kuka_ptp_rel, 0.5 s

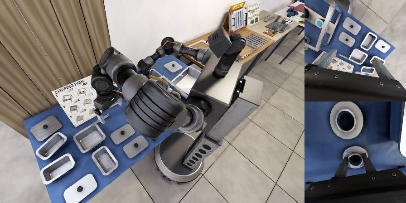R joints 89 4 -121 77 -59 6 3, 551 -81 24, 0 0 -100, -33 -95 0, 42. L joints -11 140 23 115 -69 45 139, 401 422 432, 0 0 -100, 0 100 0, 110. Torso joints 744. Base. Camera 82 664 987, 27 -56 -78, -85 -51 7

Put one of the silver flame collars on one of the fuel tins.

R: PTP_REL {A1 9.09, A2 2.01, A3 3.31, A4 7.42, A5 -4.67, A6 4.80, A7 4.05}
R: GRIP(26.6)
L: PTP_REL {A1 0.08, A2 0.04, A3 -0.02, A4 -0.05, A5 -0.05, A6 0.09, A7 -0.07}
